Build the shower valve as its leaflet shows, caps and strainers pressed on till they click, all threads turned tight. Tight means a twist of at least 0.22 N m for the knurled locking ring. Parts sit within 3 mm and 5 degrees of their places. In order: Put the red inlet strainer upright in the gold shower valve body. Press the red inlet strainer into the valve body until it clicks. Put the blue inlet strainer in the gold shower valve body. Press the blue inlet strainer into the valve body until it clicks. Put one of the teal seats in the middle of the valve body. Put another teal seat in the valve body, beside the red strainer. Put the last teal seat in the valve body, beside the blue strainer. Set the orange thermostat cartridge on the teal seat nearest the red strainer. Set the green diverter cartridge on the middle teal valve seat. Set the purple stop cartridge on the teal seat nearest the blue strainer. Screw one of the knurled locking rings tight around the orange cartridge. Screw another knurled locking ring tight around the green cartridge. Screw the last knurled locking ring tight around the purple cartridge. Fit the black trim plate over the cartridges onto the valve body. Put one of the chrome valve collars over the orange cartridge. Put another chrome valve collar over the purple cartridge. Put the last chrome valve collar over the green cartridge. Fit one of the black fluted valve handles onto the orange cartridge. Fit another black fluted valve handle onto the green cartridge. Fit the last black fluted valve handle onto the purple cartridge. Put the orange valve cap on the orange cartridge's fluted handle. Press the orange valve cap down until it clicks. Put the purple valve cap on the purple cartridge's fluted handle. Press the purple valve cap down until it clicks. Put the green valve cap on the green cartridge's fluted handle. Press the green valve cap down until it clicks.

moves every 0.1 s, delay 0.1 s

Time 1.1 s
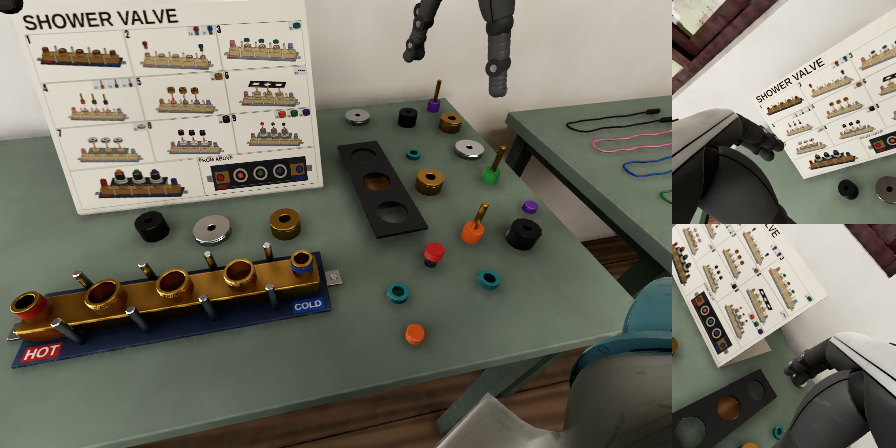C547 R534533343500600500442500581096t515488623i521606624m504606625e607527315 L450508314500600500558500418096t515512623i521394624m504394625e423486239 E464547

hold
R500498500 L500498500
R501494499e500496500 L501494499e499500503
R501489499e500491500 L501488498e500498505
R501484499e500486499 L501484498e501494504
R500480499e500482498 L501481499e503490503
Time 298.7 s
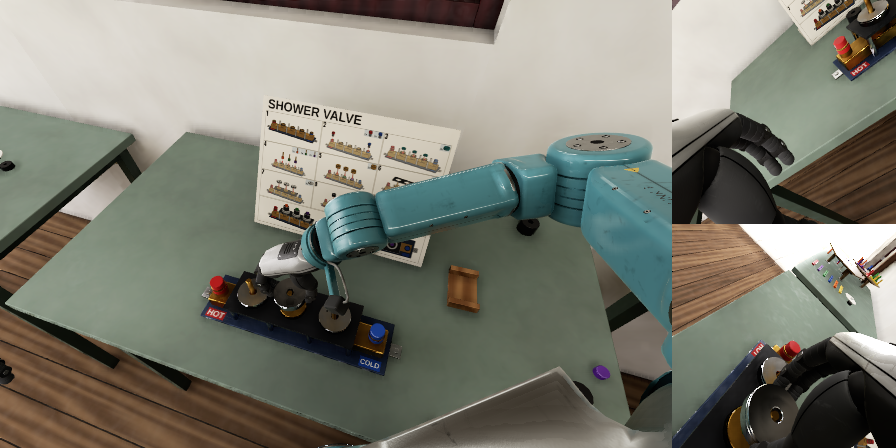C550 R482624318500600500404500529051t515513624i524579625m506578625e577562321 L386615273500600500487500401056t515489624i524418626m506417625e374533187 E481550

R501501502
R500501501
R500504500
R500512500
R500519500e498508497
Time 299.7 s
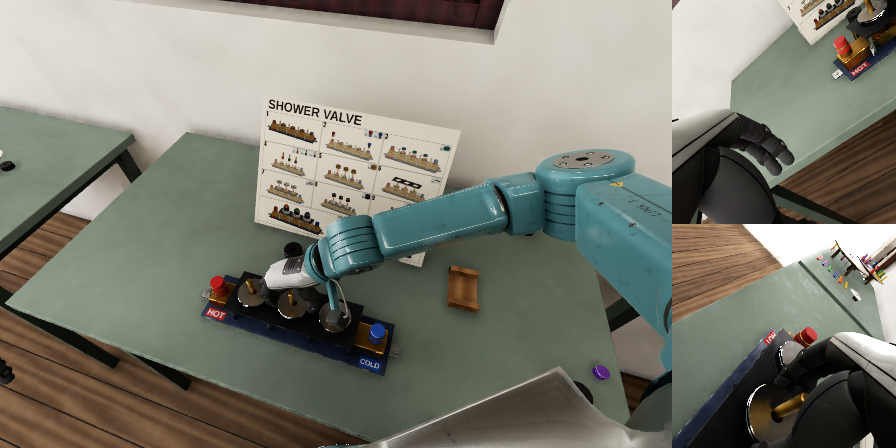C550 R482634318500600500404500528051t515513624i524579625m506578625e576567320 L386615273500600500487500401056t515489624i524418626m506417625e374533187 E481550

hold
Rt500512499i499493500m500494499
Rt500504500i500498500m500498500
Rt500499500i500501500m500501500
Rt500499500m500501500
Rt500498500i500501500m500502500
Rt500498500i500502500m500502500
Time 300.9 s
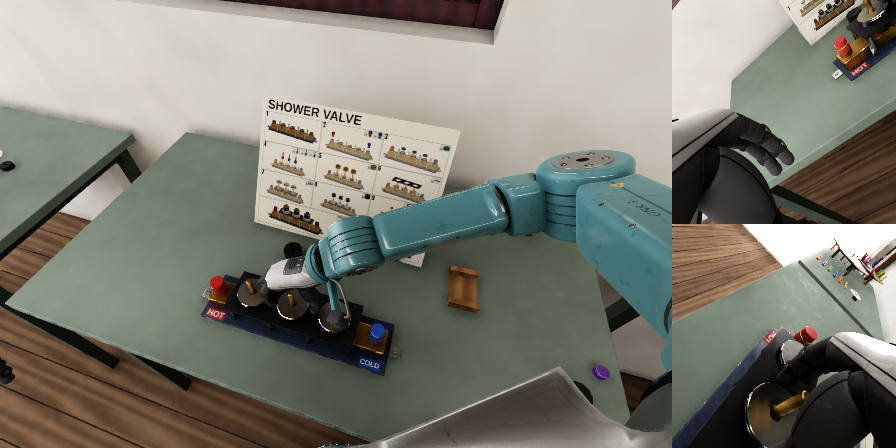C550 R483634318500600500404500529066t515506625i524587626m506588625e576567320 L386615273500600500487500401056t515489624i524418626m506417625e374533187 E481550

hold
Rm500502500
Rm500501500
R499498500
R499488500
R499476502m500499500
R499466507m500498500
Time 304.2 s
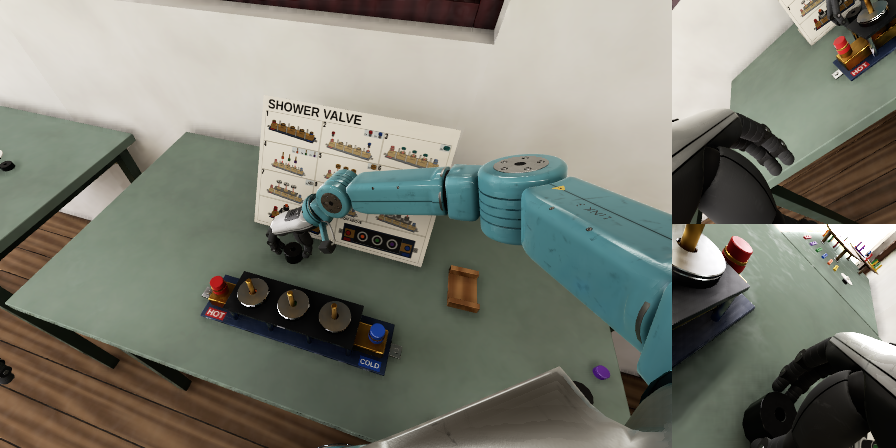C550 R478647357499600501404499528043t515518625i524576626m506575626e559569321 L386615273500600500487500401056t515489624i524418626m506417625e374533187 E481550

Rt500504500i500494500m500495500
Rt500504500i500494500m500495500
Rt500501500i500499500m500499500
Rt500507499i499497499m500497499
Rt501514497i499495498m500495497
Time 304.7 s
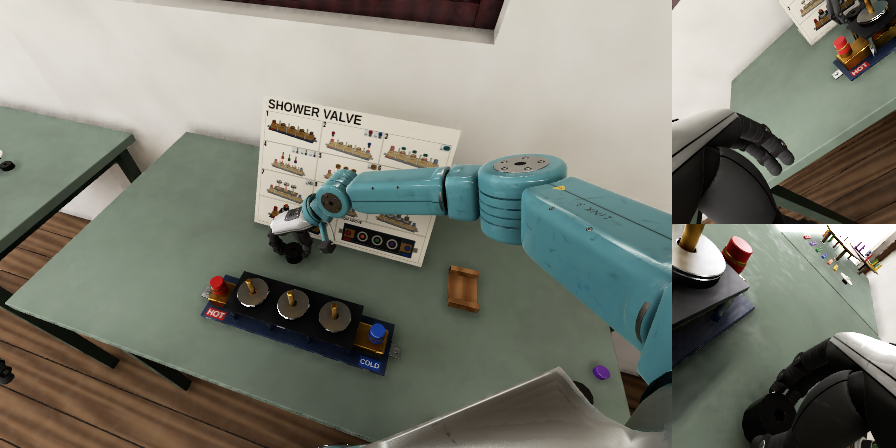C550 R478647357499600501404499528037t515519625i524571626m506571626e559569321 L386615273500600500487500401056t515489624i524418626m506417625e374533187 E481550

R500498499t501517496i499492498m500492497
R499488498
R498476495500499500500t501516497i499491499m500492498
R494465487500496500500e509478508
R489458478499493500500i499491498e507474509
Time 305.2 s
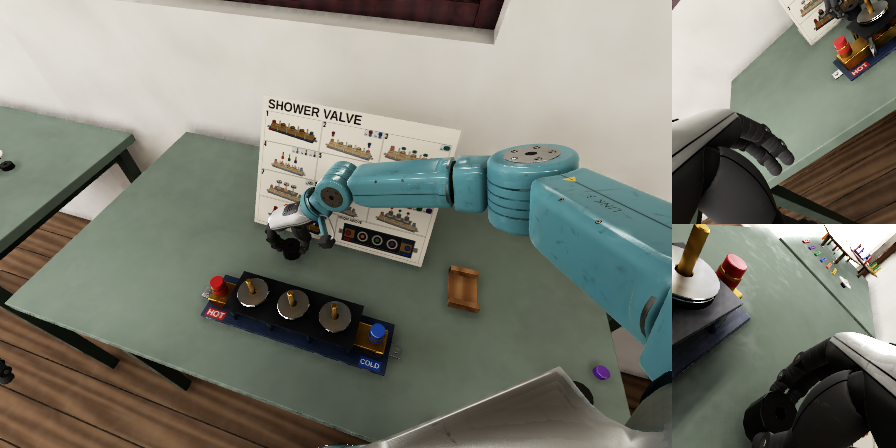C550 R476638354499600501403499525034t515521624i524570626m506571625e562564323 L386615273500600500487500401056t515489624i524418626m506417625e374533187 E481550

R487456472499491499500
R486457467500490499500
R485457466500490500500
R484459465499490500500
R483462464499489500500
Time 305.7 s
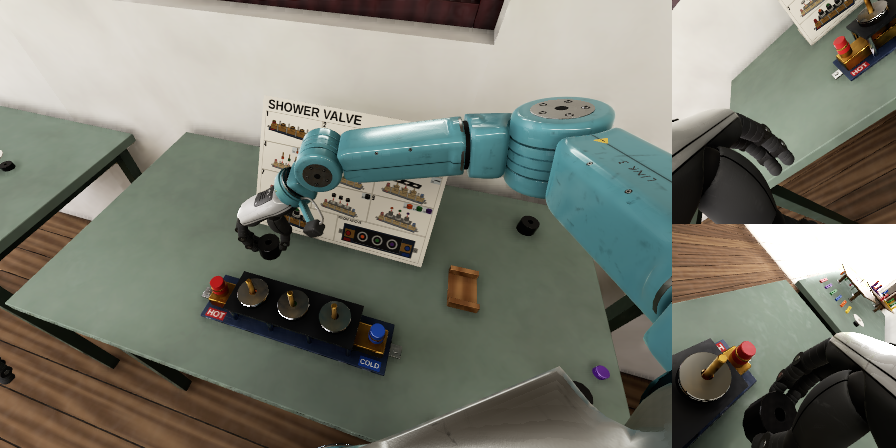C550 R469615337500600500400500508034t515521625i524570625m506570625e562552326 L386615273500600500487500401056t515489624i524418626m506417625e374533187 E481550

R484466466499489499500
R487477472499491499500e489487502
R491489480500494500500e491492501
R496498489e496498500
Re498500500
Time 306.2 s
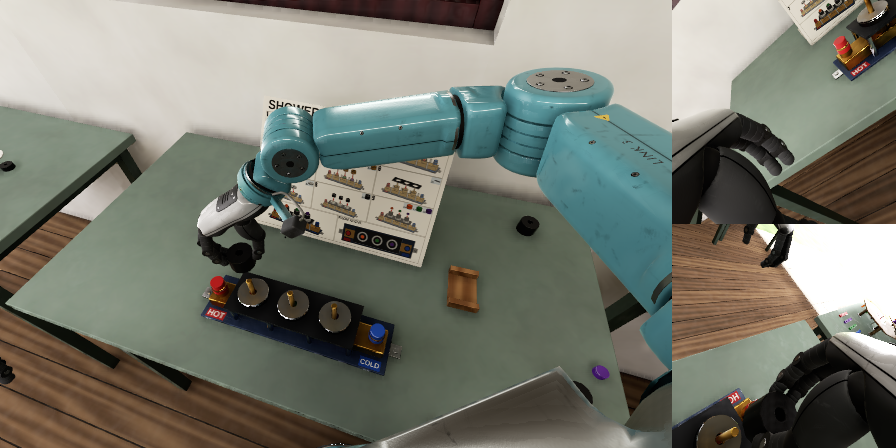C550 R463605324501600501400501494034t515521625i524570625m506570625e558547327 L386616274500600500487500401056t515489624i524418626m506417625e374533187 E481550

hold
hold
R500512501
R500523501
R500528500
R500525500
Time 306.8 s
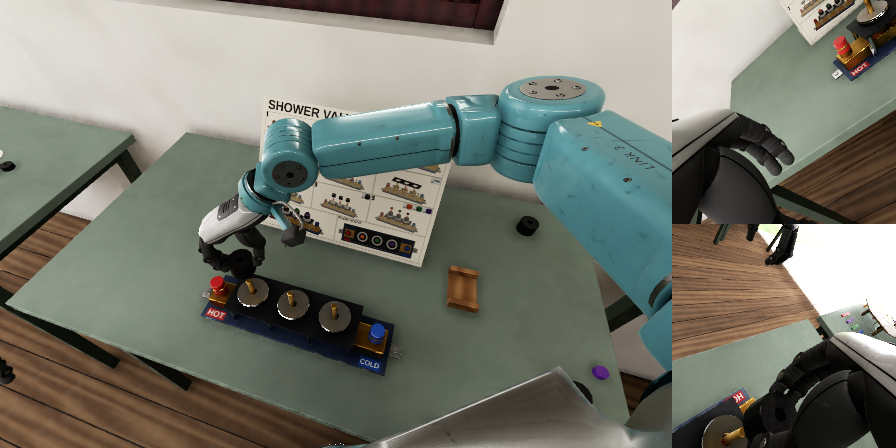C550 R463611324500600500400500494034t515521625i524570625m506570625e557551327 L386616273500600500487500401056t515489624i524418626m506417625e374533187 E481550

R501517499500499500500
R501508499
R500504500
R499503501
R498502501
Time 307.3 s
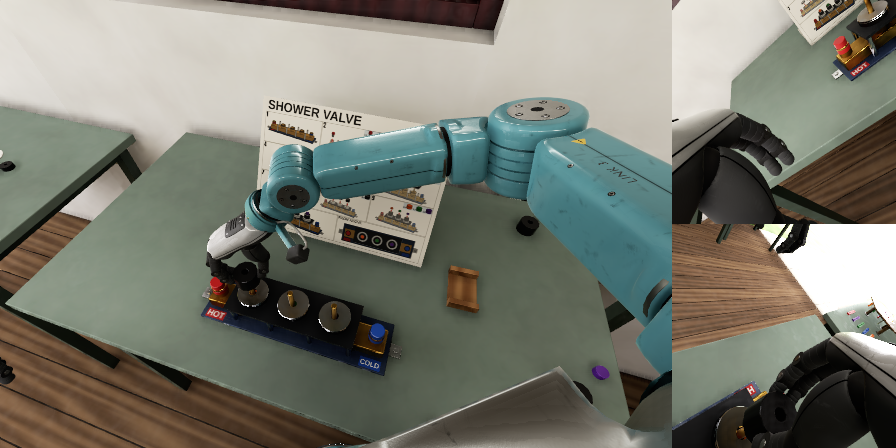C550 R463618324500600500400500494034t515521625i524570625m506570625e557554326 L386616274500600500487500401056t515489624i524418626m506417625e374533187 E481550

hold
hold
R500500499
R501500499
R502501499
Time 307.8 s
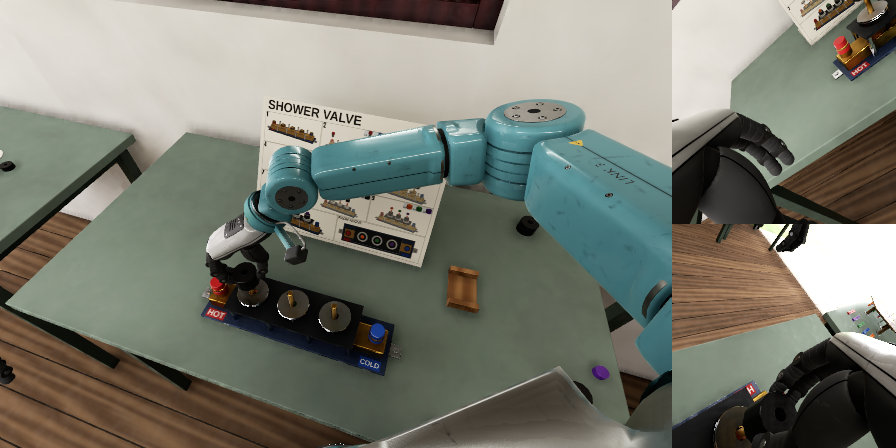C550 R462618324500600500400500494034t515521625i524570625m506570625e556555326 L386616273500600500487500401056t515489624i524418626m506417625e374533187 E481550

R501501501
hold
R499501501
R499503500
R500511499
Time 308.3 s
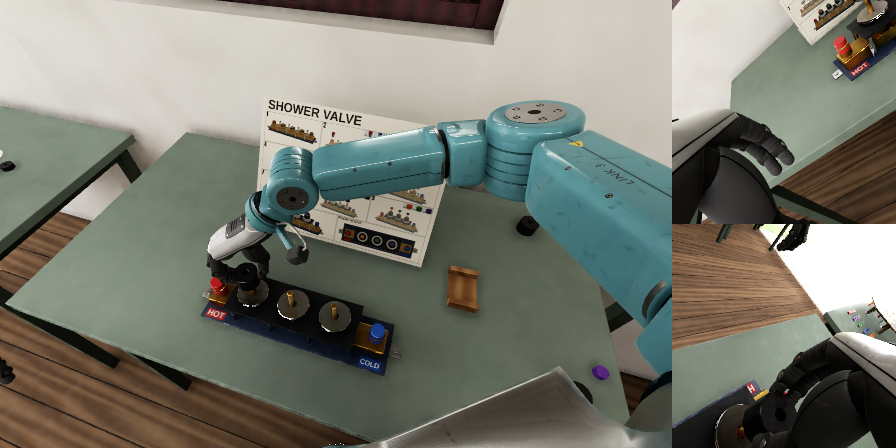C550 R463619325500600500400500494034t515521625i524570625m506570625e556555326 L386616274500600500487500401056t515489624i524418626m506417625e374533187 E481550

R500518499
R500521500e497508498
R500519500
R500511500
R500504500
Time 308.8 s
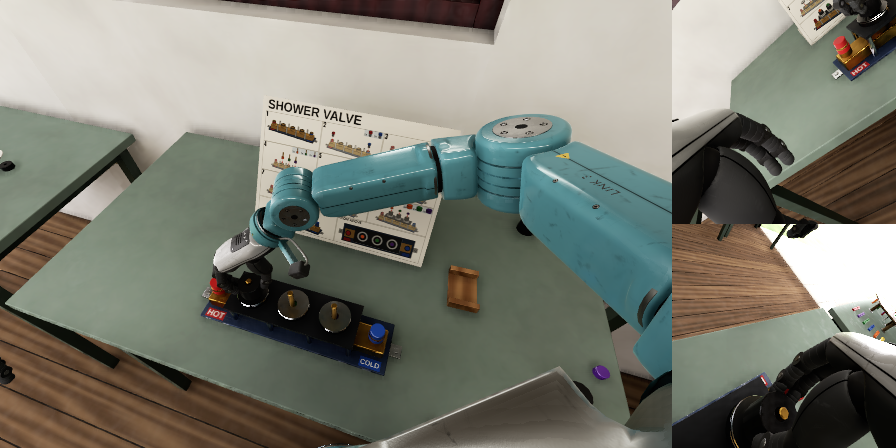C550 R463628324501600500400501494034t515521625i524570625m506570625e555559325 L386615273500600500487500401056t515489624i524418626m506417625e374533187 E481550

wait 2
Rt501509498i499496499m500496499
Rt500501500i500500501m500499500
Rt500499500i500501500m500501500
Rt500499500i500501500m500502500
Rt500498500i500502500m500502500
Rt500498500i500503500m500503500
Rt500492500i500510500m500508500
Rt500494500m500508500
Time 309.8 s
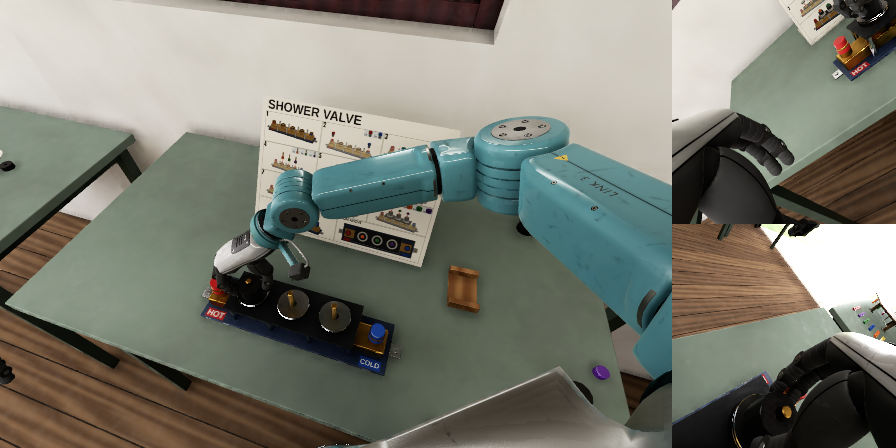C550 R463628324500600500400500494041t515517625i524573626m506574625e555559325 L386615273500600500487500401056t515489624i524418626m506417625e374533187 E481550

hold
Rt500499500
hold
hold
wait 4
R500493500
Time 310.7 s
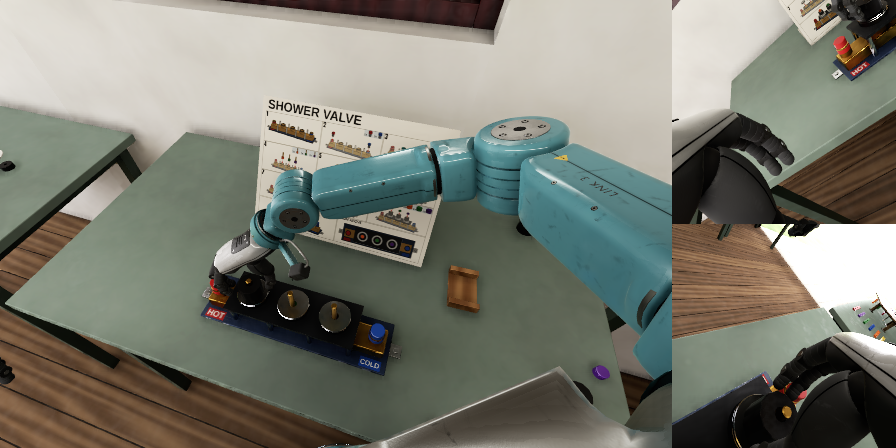C550 R463628324500600500400500494054t515512625i524581626m506581625e555559325 L386615273500600500487500401056t515489624i524418626m506417625e374533187 E481550

R500482500
R504469502
R513460504499501500500
R526460506499503500500
R539468509500505500500e541478501
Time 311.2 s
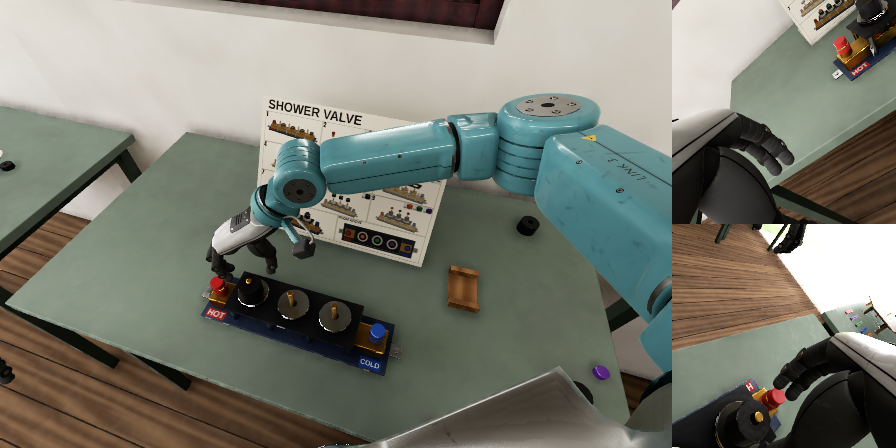C550 R468612326500600500400500496054t515512625i524582626m506581625e563551327 L386616273500600500487500401056t515489624i524418626m506417625e374533187 E481550

R548477511500507500500e549482496
R552484512500507500500e551487491
R553489513499507500500e552491486
R553493513499507499500e548492483
R554496513500507499500
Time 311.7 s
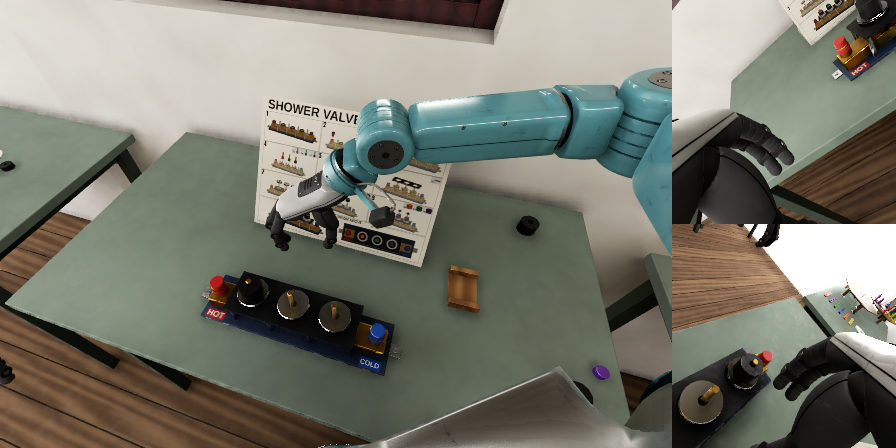C550 R493603332499600500400499507054t515512625i524582626m506581625e585545323 L386615273500600500487500401056t515489624i524418626m506417625e374533187 E481550

R554498513500507499500
R554498513500508500500
R554500514500508500500
R554501514499508499500
R553502515499509499500
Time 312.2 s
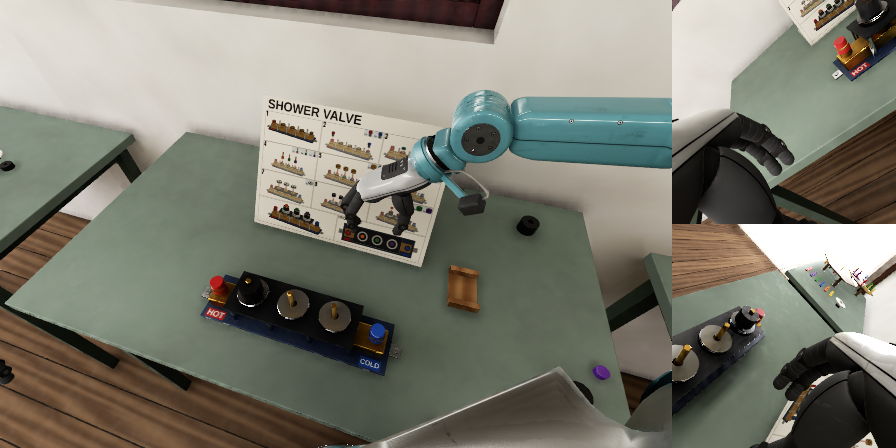C550 R522602339499600500402499522054t515512625i524582626m506581625e609542309 L386615273500600500487500401056t515489624i524418626m506417625e374533187 E481550

R553504515500510499500
R553505516500511500500
R553506517500512500500
R553508517500512499500
R552509518500513499500
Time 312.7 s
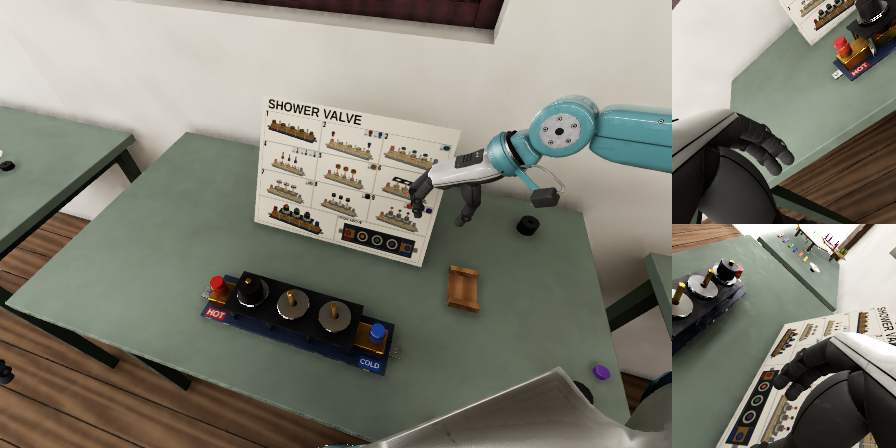C550 R551605347500600499409500541054t515512625i524582626m506581625e623541292 L386615273500600500487500401056t515489624i524418626m506417625e374533187 E481550

R551510519500514500500
R550512520500515500500
R550515520500517499500
R549517521500518499500
R547518522500518500500
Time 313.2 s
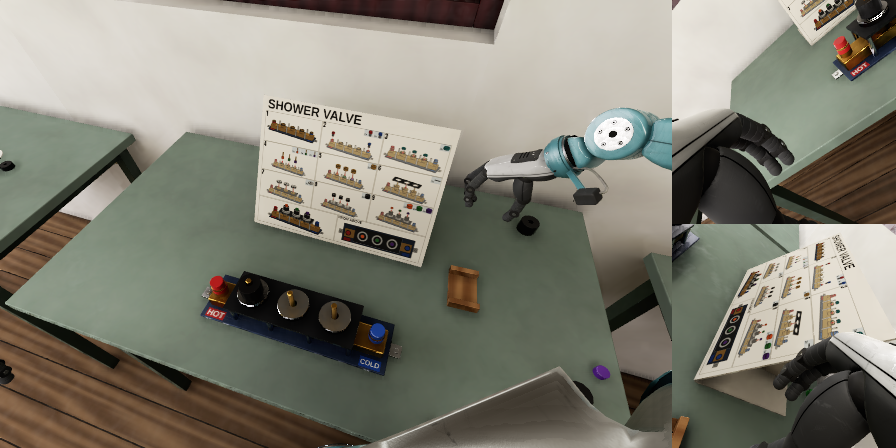C550 R581612358500600499426500567054t515512625i524582626m506581625e628539283 L386615273500600500487500401056t515489624i524418626m506417625e374533187 E481550

R545519522500519500500
R543521522501519499500
R542522522501519499500
R542523521500519499500
R542524521500519499500e491507516
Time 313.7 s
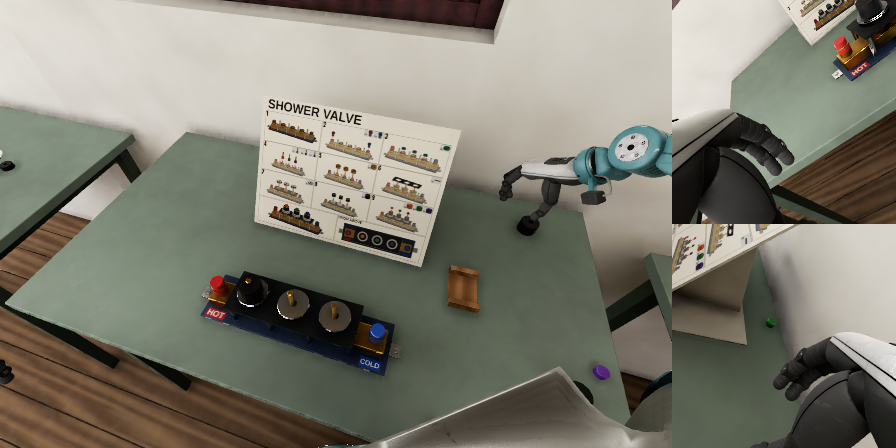C550 R602622369500600499451500587054t515512625i524582626m506581625e626542286 L386615273500600500487500401056t515489624i524418626m506417625e374533187 E481550

R540526521500518500500
R533525518501515500500
R522524511501510499500
R511517506501506499500
R504508502
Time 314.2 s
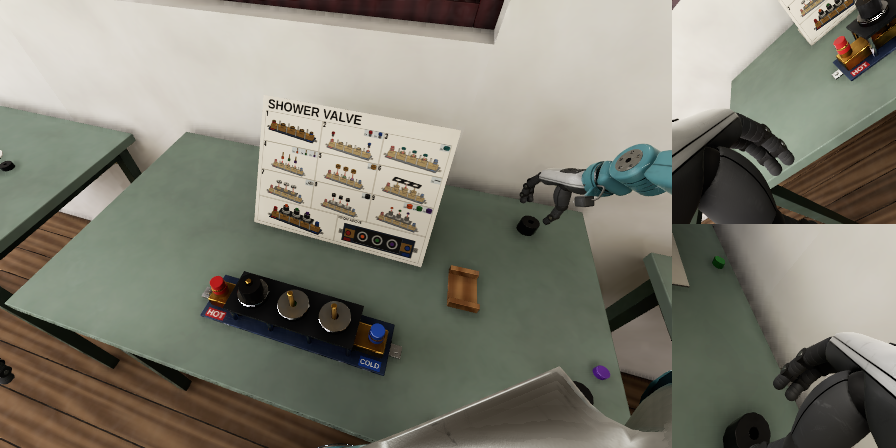C550 R619636377500600500476500597054t515512625i524582626m506581625e620549295 L386615273500600500487500401056t515489624i524418626m506417625e374533187 E481550

hold
hold
R500511500
R501521499
R500526499
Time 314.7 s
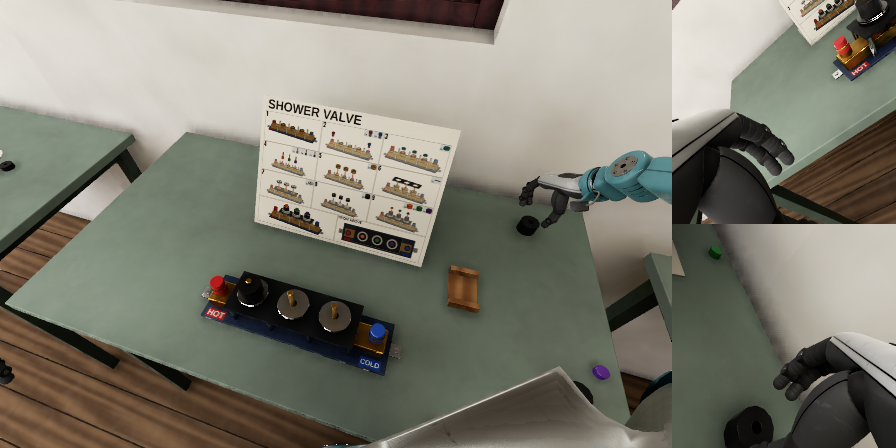C550 R620639378500600500476500597054t515512625i524582626m506581625e619551296 L386615273500600500487500401056t515489624i524418626m506417625e374533187 E481550

R500523499
R500514499
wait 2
R500500500
Rt500503500i500497500m500497500
Rt500506500i500495500m500495500
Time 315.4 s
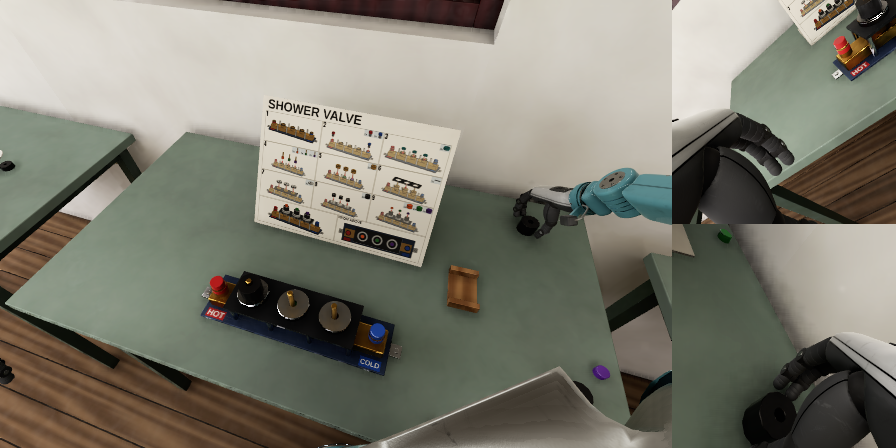C550 R620647377500600500476500597053t515512625i524581626m506581625e616558298 L386615273500600500487500401056t515489624i524418626m506417625e374533187 E481550

Rm500495500
Rt500505500i500494500m500495500
Rt500504500i500494500m500495500
Rt500504500i500494500m500495500
Rt500505500i500494500m500495500
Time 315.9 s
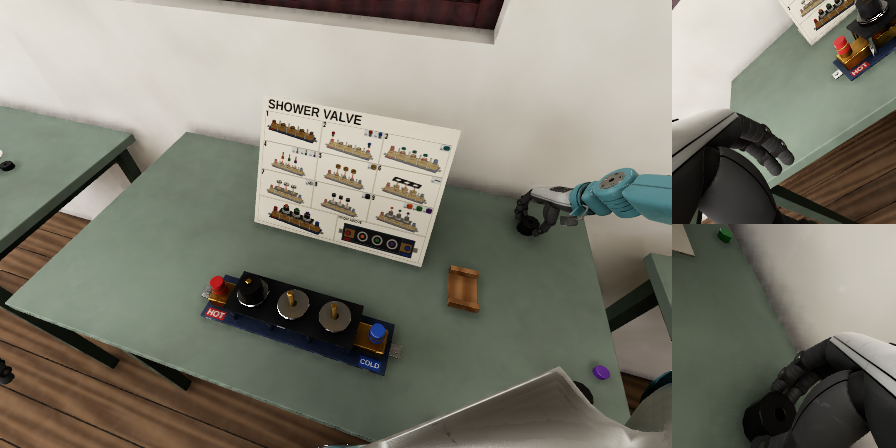C550 R620647377500600500476500597038t515519625i524572626m506573626e616558298 L386615273500600500487500401056t515489624i524418626m506417625e374533187 E481550

Rt500500499i500494500m500499500
Rt500504499i499498499m500498499
Rt500510498i499496498m500496498
Rt501517497i499494498m500494498
Rt501513498i499495499m500495499
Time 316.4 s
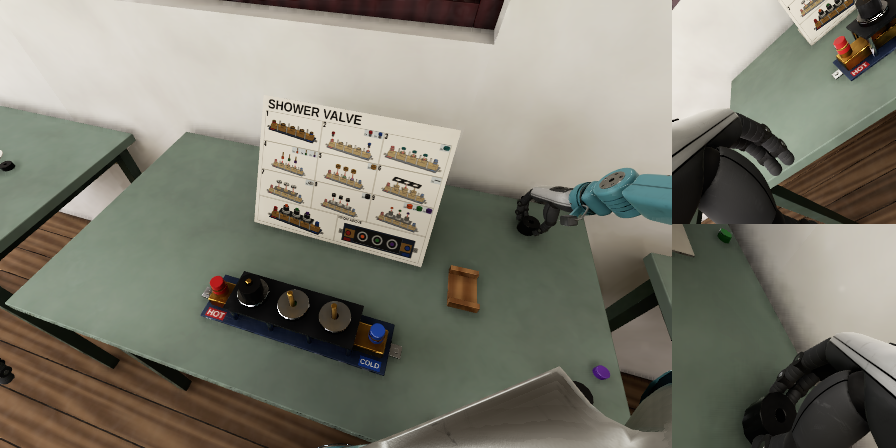C550 R620647377500600500476500597035t515520624i524570625m506571625e616558298 L386615273500600500487500401056t515489624i524418626m506417625e374533187 E481550

R500498500
R500488500i499494499
R499476500500499500500m500494498
R495463498500498500500t501512498
R489455495499496500500
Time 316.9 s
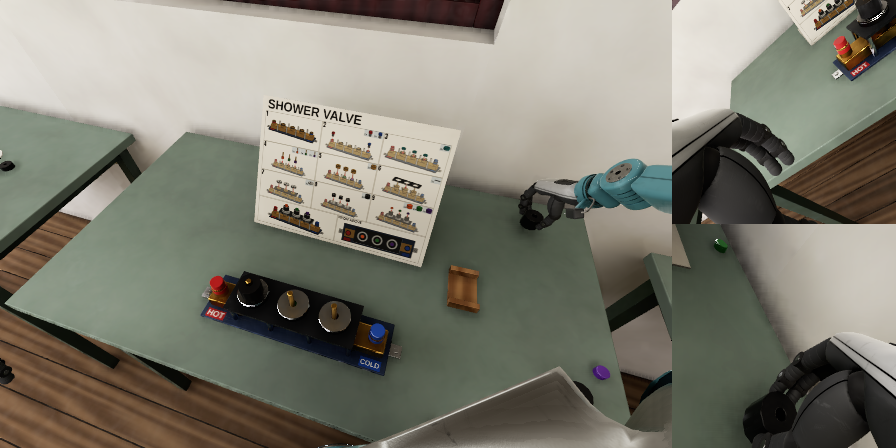C550 R619638377500600500475500597035t515521624i524570625m506571625e620550295 L386615273500600500487500401056t515489624i524418626m506417625e374533187 E481550

R481453492499494500500t501514497i499493498m500494498
R474456488500492500500t501515497m500493498
R467461485500489500500t501516497i499492499
R462466483500487500500i499492499
R457473482499486500500
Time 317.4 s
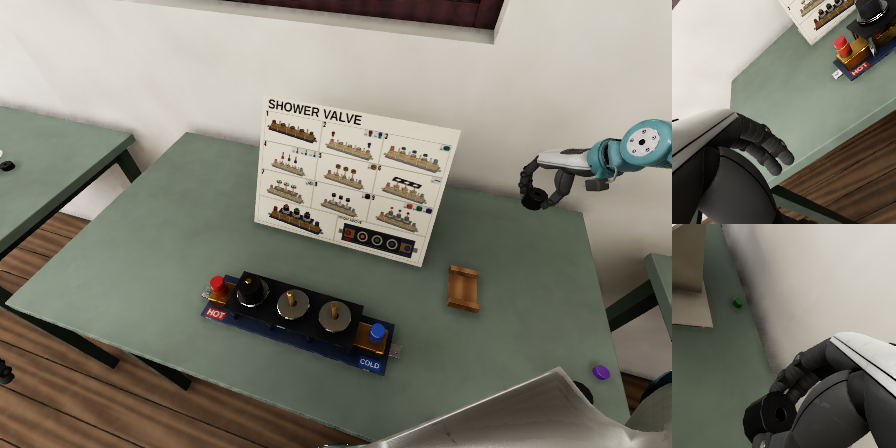C550 R606617371501600500461500592034t515521624i524570625m506571625e626541286 L386615273500600500487500401056t515489624i524418626m506417625e374533187 E481550

R454478481499485501500
R452483480500484501500
R452487479500484500500
R451491479499484500500
R450494479499484501500
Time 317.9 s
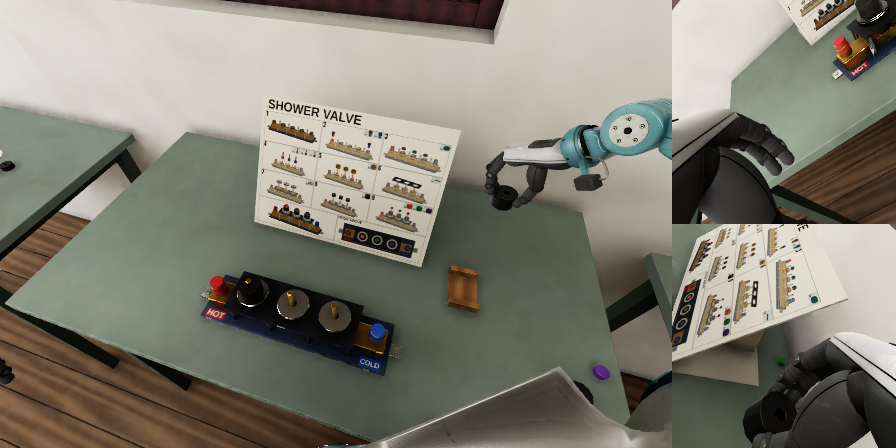C550 R581607361501600500437501578034t515521624i524570626m506571625e628538282 L386615273500600500487500401056t515489624i524418626m506417625e374533187 E481550

R450496479500484501500
R450496478500484500500
R450496478499483500500
R450497478499483501500
R450497479500484501500e488500522
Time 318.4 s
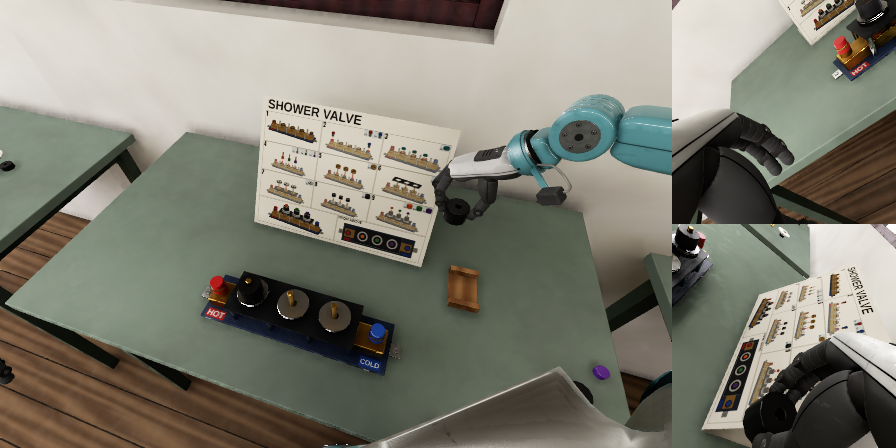C550 R552605348501600500415501552034t515521624i524570626m506571625e624541290 L386615273500600500487500401056t515489624i524418626m506417625e374533187 E481550

R450497479500484501500e484500525
R451496479500484500500
R451497478499484500500
R450497478500484500500
R450497478500483501500
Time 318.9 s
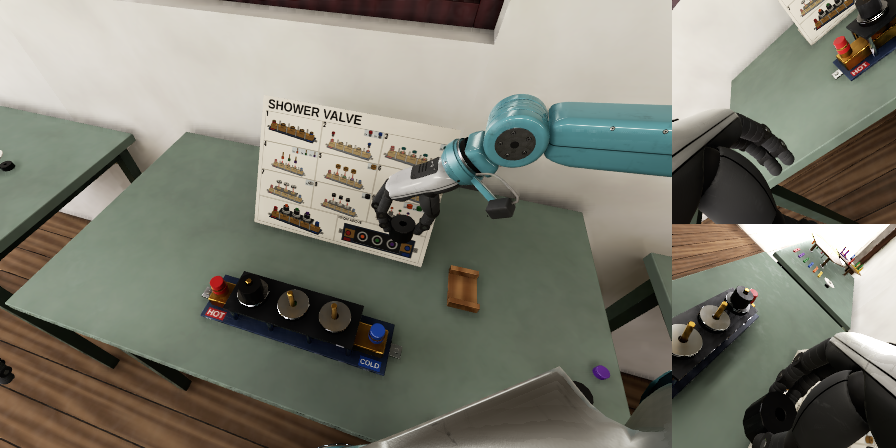C550 R525603336501600500403501525034t515521624i524570626m506571625e613542305 L386615273499600500487500401056t515489624i524418626m506417625e374533187 E481550

R450498479500483501500
R450498479500484500500
R450499478500484500500e458502528
R451499478500484501500e455501525
R453501479500484501500
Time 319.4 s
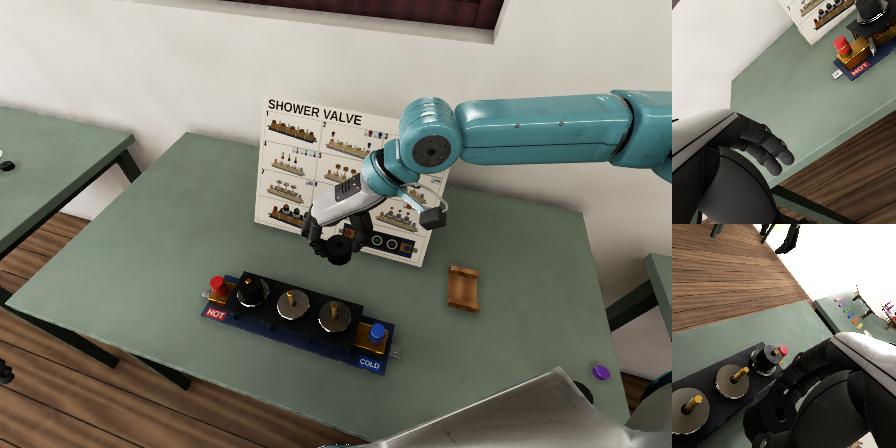C550 R501602326501600500400501497034t515521624i524570626m506571625e597544317 L386615273499600500487500401056t515489624i524418626m506417625e374533187 E481550

R456503481500485500500t502516497i499492498
R466506485499489500500
R477508490500493501500
R489506495500497501500
R497502498500499500500
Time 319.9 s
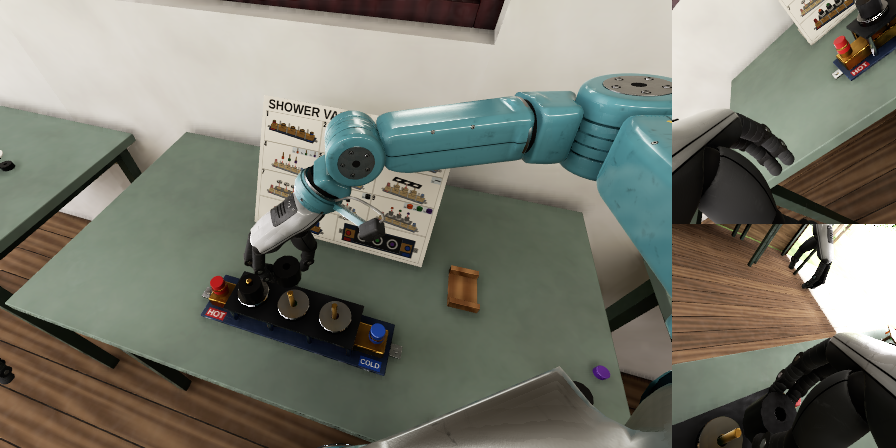C550 R482605318500600500403500476034t515521624i524570626m506571625e577547325 L386615273500600500487500401056t515489624i524418626m506417625e374533187 E481550

hold
hold
R501511501
R501523502
R501527502
R500523501e498508499
